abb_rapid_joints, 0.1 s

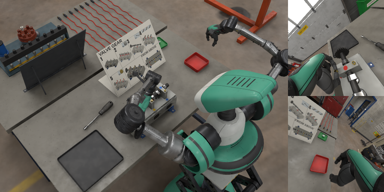R joints 121 87 -87 114 -103 86 -140, 472 -400 252, -1 0 -100, 97 -26 -1, 22, tips 15 21 124, 16 72 125, 6 44 74, -10 40 66, -21 39 60. L joints 139 32 -125 112 109 -105 163, 419 191 156, 0 -1 -100, 16 -99 0, 0, tips 17 -35 106, 20 -56 108, 6 -45 62, -10 -43 56, -22 -42 51. Torso joints 227. Base. Camera -257 697 1404, 47 -38 -80, -65 -76 -2
T_ROB_R: MoveAbsJ [120.9,86.7,-86.7,113.9,-102.7,85.6,-139.7], vmax, fine, tool0;
T_ROB_R: g_MoveTo 22.3;
T_ROB_R: Set_thumb [15.2,20.7,124.3];
T_ROB_R: Set_index [15.6,72.3,125.1];
T_ROB_R: Set_middle [6.1,43.7,74.0];
T_ROB_R: Set_ring [-9.6,39.8,66.3];
T_ROB_R: Set_little [-20.8,39.0,60.0];
T_ROB_L: MoveAbsJ [139.3,31.9,-125.3,111.7,109.3,-105.0,163.5], vmax, fine, tool0;
T_ROB_L: g_MoveTo 0.0;
T_ROB_L: Set_thumb [17.4,-35.3,105.5];
T_ROB_L: Set_index [20.0,-55.9,108.2];
T_ROB_L: Set_middle [6.2,-44.6,62.4];
T_ROB_L: Set_ring [-10.4,-43.0,55.7];
T_ROB_L: Set_little [-22.1,-42.3,50.7];
Set_torso [227.3];
Set_base [0.0,0.0,0.0];

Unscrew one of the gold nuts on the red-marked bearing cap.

T_ROB_R: MoveAbsJ [121.1,86.7,-86.6,113.9,-102.5,85.7,-139.7], vmax, fine, tool0;
T_ROB_R: Set_thumb [15.2,20.8,124.3];
T_ROB_R: Set_index [15.6,72.5,125.1];
T_ROB_R: Set_ring [-9.7,39.7,66.2];
T_ROB_R: Set_little [-20.6,39.1,60.1];
T_ROB_L: MoveAbsJ [142.4,26.6,-131.6,105.5,120.8,-103.1,172.8], vmax, fine, tool0;
T_ROB_L: g_MoveTo 1.6;
T_ROB_L: Set_thumb [17.2,-34.4,105.4];
T_ROB_L: Set_index [20.1,-57.2,108.1];
T_ROB_L: Set_middle [6.2,-44.1,62.8];
T_ROB_L: Set_ring [-10.7,-43.3,55.6];
T_ROB_L: Set_little [-21.7,-42.3,50.6];
Set_torso [226.3];
Set_base [0.1,-0.1,0.0];
